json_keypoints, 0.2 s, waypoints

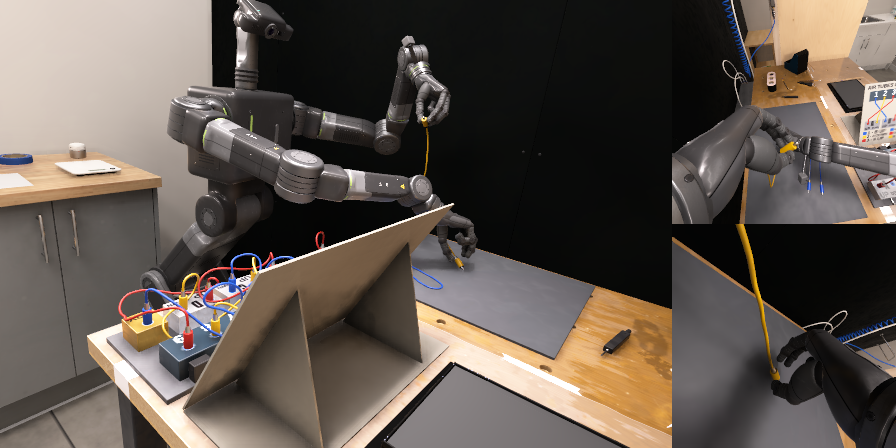R 653 102 901, 34 -3 -94, 65 73 21, 29, tips 15 25 124, 24 69 125, 6 69 125, -10 41 66, -21 39 59. L 500 140 1237, -2 -53 -85, -100 3 0, 9, tips 15 -34 124, 24 -59 125, 7 -58 125, -10 -43 56, -22 -42 51. Base. Camera 818 -949 1292, -43 84 -32, 87 48 8
{"right": {"points": [612.7, 105.8, 1013.8, 637.3, 83.8, 895.8, 669.3, 120.1, 906.1], "thumb": [15.1, 24.8, 124.1], "index": [23.7, 69.2, 125.3], "middle": [6.2, 69.3, 125.4], "ring": [-9.8, 40.6, 65.8], "little": [-21.2, 39.4, 59.3]}, "left": {"points": [502.4, 203.7, 1338.5, 485.6, 140.6, 1236.7, 514.8, 139.8, 1236.6], "thumb": [15.0, -34.4, 124.2], "index": [24.1, -58.7, 125.2], "middle": [6.7, -58.4, 124.7], "ring": [-10.4, -42.9, 55.7], "little": [-21.9, -41.6, 50.5]}, "base": [0.0, 0.0, 0.000]}

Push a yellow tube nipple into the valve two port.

{"right": {"points": [614.0, 107.6, 1000.8, 639.2, 85.8, 882.9, 670.9, 121.9, 893.2], "thumb": [14.9, 25.4, 124.1], "index": [23.7, 68.9, 125.3], "middle": [6.3, 69.0, 125.4], "little": [-21.1, 38.5, 59.7]}, "left": {"points": [502.4, 203.9, 1338.7, 490.2, 141.0, 1236.8, 510.2, 140.4, 1236.7], "thumb": [15.4, -44.3, 121.3], "index": [22.8, -55.1, 123.9], "middle": [6.1, -54.7, 123.0], "ring": [-10.6, -43.2, 55.3], "little": [-21.5, -41.6, 50.5]}}
